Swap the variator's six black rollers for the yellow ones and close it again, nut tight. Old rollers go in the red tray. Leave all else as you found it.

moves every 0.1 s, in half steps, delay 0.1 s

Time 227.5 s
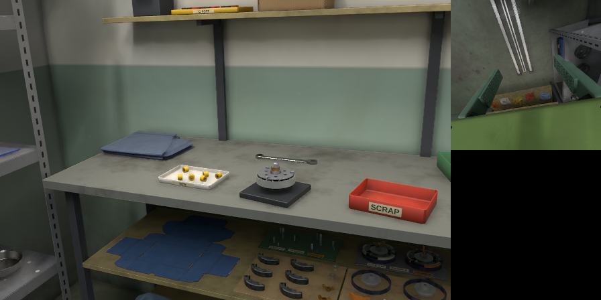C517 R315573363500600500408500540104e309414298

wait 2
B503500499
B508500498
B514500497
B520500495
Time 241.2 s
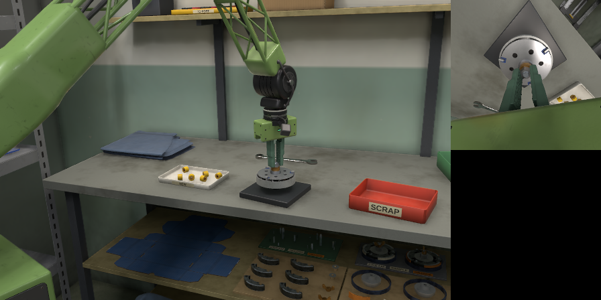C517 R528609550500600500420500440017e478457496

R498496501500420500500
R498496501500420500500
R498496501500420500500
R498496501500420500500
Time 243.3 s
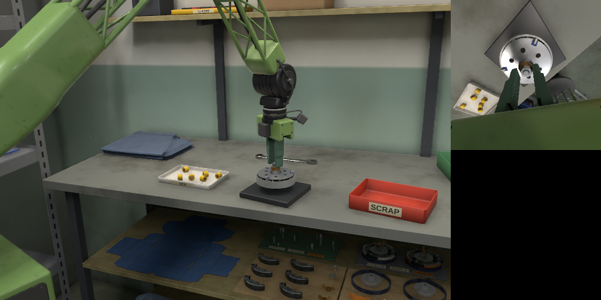C517 R528609550500600500535500406025e478457496

R500500500500580500500
R500500500500580500500
R500500500500580500500
R500500500500580500500
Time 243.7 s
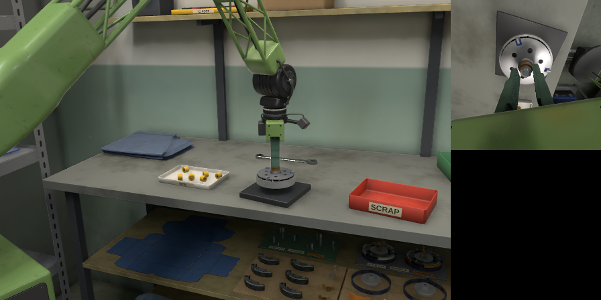C517 R528609550500600500475500403025e478457496

R500500500500580500500
R500500500500580500500
R500500500500580500500
R500500500500580500500
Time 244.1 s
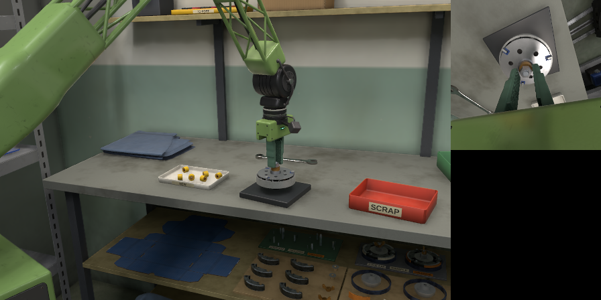C517 R528609550500600500423500436025e478457496

R500500500500580500500
R500500500500580500500
R500500500500582500500
R500502500500582500500
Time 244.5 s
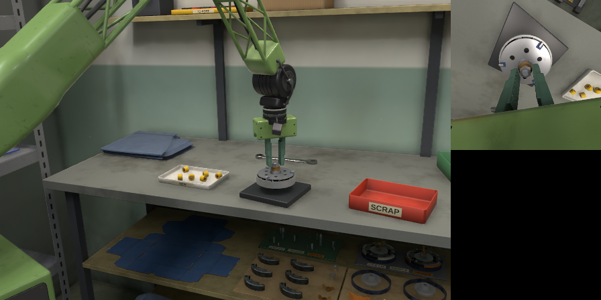C517 R528609550500600500400500492025e478457496

R500500500500580500500
R500500500500580500500
R500500500500580500500
R500500500500580500500
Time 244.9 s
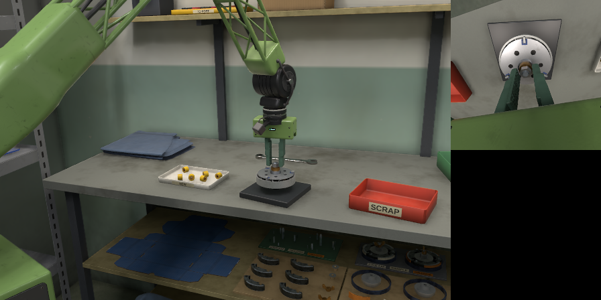C517 R528609550500600500415500552025e478457496

R500500500500580500500
R500500500500580500500
R500500500500580500500
R500500500500580500500
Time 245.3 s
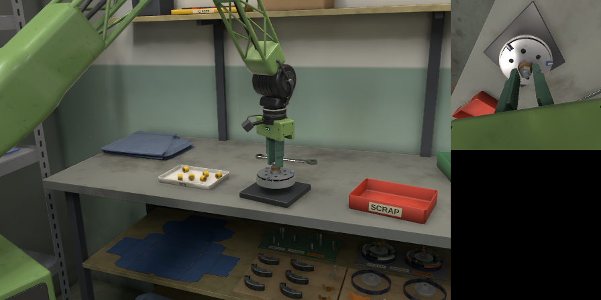C517 R528609550500600500461500592025e478457496

R500500500500580500500
R500500500500580500500
R500502500500580500500
R500502500500580500500
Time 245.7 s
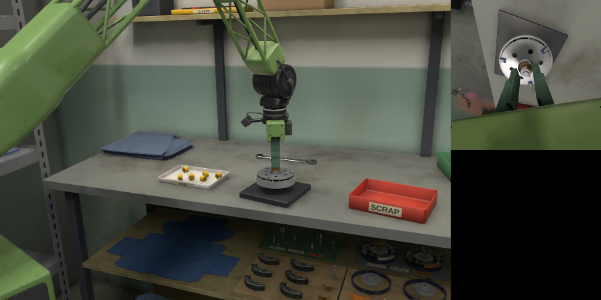C517 R528609550500600500521500598025e478457496

R500500500500580500500
R500498500500580500500
R500500500500582498500
R500500500500582498500
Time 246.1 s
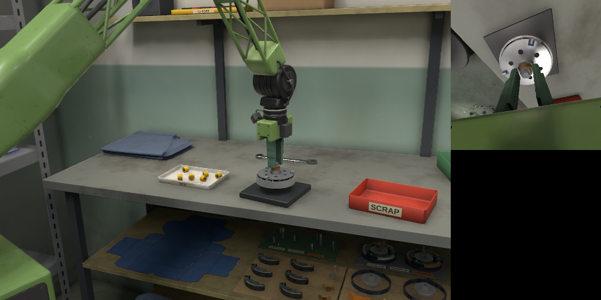C517 R528609550500600500574500567025e478457496

R500500500500580500500
R500500500500580500500
R500502500500558500500
R500500500500524500500
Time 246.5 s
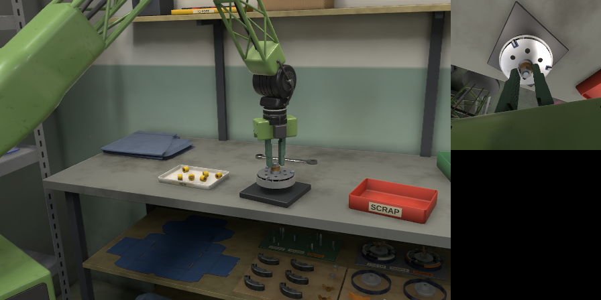C517 R528609550500600500599500514025e478457496

R500500500500506500500
R500500500500500500475
hold
hold
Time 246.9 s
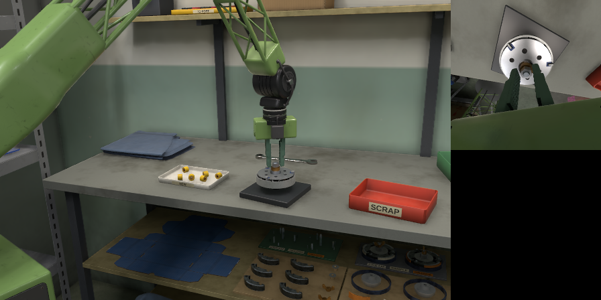C517 R528609550500600500600500508019e478457496

hold
hold
hold
hold
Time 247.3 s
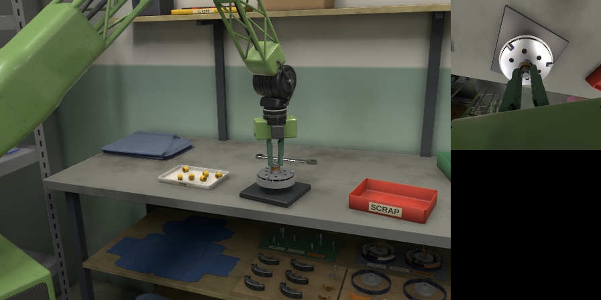C517 R528609550500600500600500508017e478457496

hold
R500500500500466500500
R500500500500432500500
R500500500500420500500
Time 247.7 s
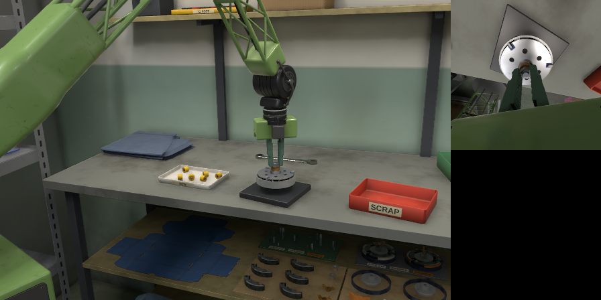C517 R528609550500600500597500526017e478457496

R500500500500420500500
R500498500500420500500
R500498500500420500500
R500498500500420500500
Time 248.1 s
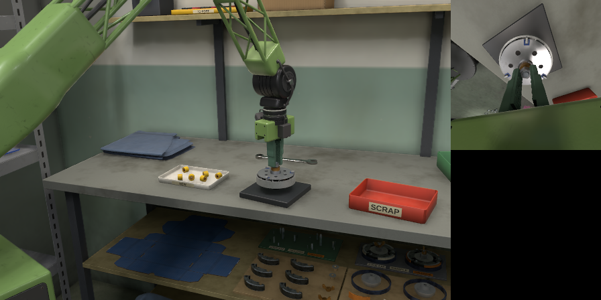C517 R528609550500600500564500577017e478457496

R500498500500420500500
R500498500500420500500
R500498500500420500500
R500498500500418500500
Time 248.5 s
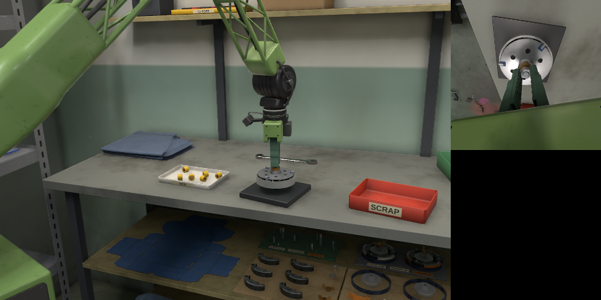C517 R528609550500600500507500600017e478457496

R500498500500418500500
R500498500500420500500
R500498500500420500500
R500498502500420500500
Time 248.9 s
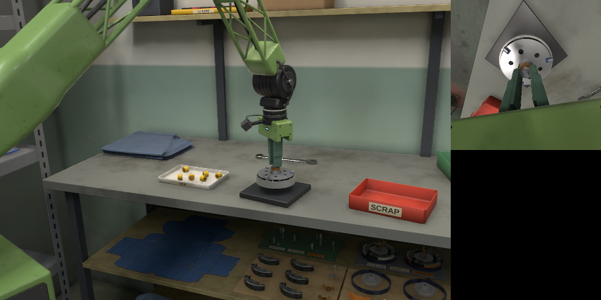C517 R528609550500600500448500585017e478457496

R500498502500420500500
R500498502500420500500
R500498500500420500500
R500498502500420500500
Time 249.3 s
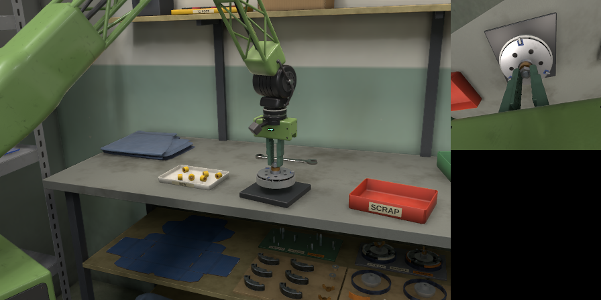C517 R528609550500600500408500539017e478457496

R500496502500420500500
R500496502500418500500
R500496502500418500500
R500496502500420500500
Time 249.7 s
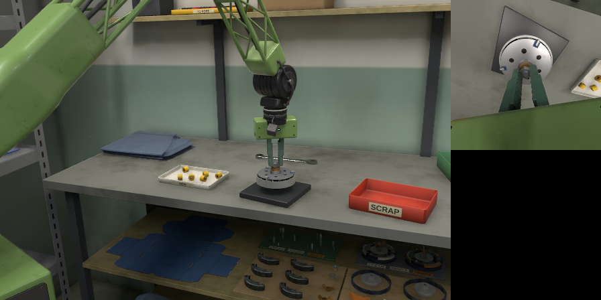C517 R528609550500600500402500478017e478457496

R500496502500420500500
R500496502500420500500
R500496502500420500500
R498496501500420500500
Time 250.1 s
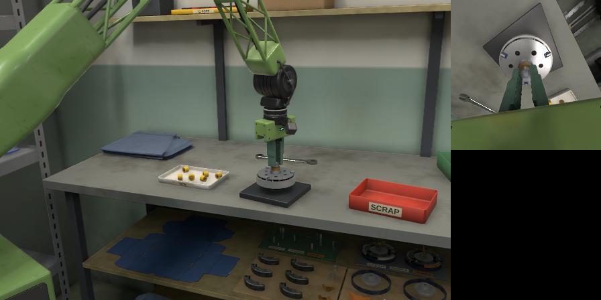C517 R528609550500600500433500426017e478457496

R498496501500420500500
R498496501500420500500
R498496501500418500500
R498496501500418500500
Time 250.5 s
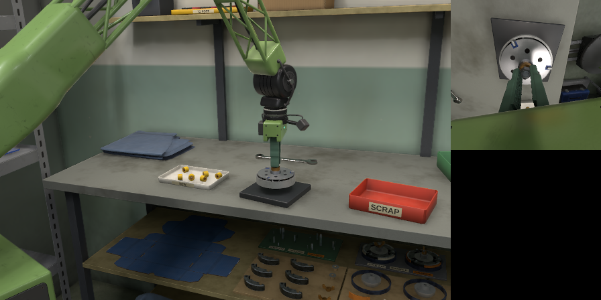C517 R528609550500600500489500401017e478457496

R498496501500420500500
R498496500500420500500
R498494500500430500500
R498494500500460500500
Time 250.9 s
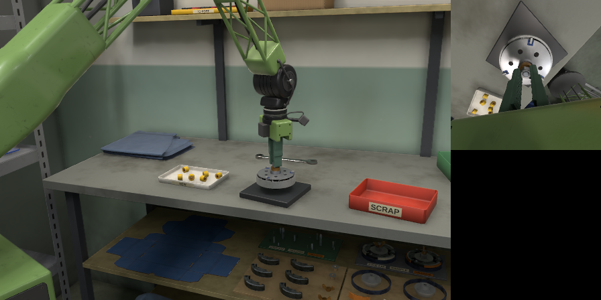C517 R528609550500600500548500412017e478457496

hold
hold
R498496501500502500510
R498496500500502500508
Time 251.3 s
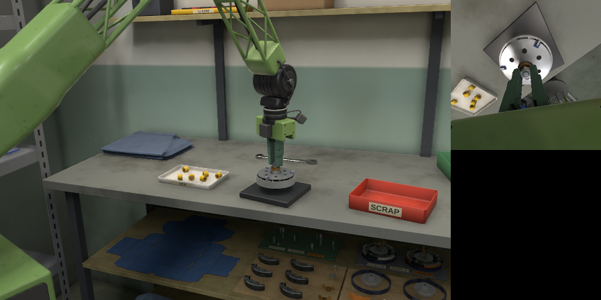C517 R528609550500600500557500418017e478457496

R498496500
hold
hold
R500500500500524500500
